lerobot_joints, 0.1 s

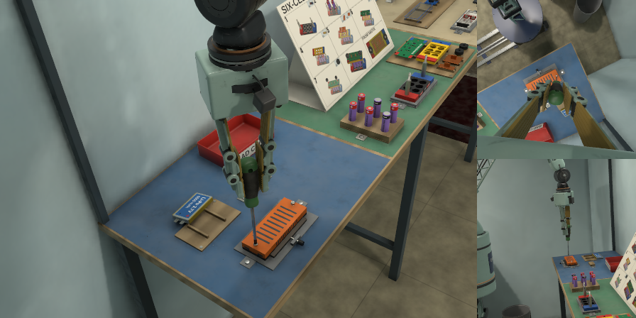R joints -10 32 128 0 20 -135, 608 108 194, 1 0 -100, 58 82 1, 30. Torso joints 220. Base. Camera 186 601 771, 52 -58 -63, -78 -61 -8
{"j1.pos": -10.5, "j2.pos": 31.7, "j3.pos": 128.0, "j4.pos": 0.4, "j5.pos": 19.8, "j6.pos": -134.8, "grip.pos": 17, "t1.pos": 220.3, "forward.pos": 0.0, "left.pos": 0.0, "turn_left.pos": 0.0}

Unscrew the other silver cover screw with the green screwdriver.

{"j1.pos": -10.5, "j2.pos": 32.0, "j3.pos": 127.5, "j4.pos": 0.6, "j5.pos": 20.4, "j6.pos": -155.4, "grip.pos": 0, "t1.pos": 220.1, "forward.pos": 0.0, "left.pos": 0.0, "turn_left.pos": 0.0}
